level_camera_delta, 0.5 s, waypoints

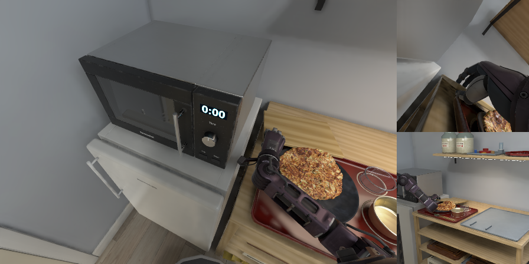R 261 515 425, 28 68 68, 32 -73 60, 12, tips 13 28 103, 23 51 105, 3 55 105, -10 54 102, -24 51 92. Base. Head -10 48. Camera 1382, 0 75 66, 100 0 0

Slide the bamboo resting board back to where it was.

R540502529497501501488t506534481i494481491m500487494r501493498l500500500
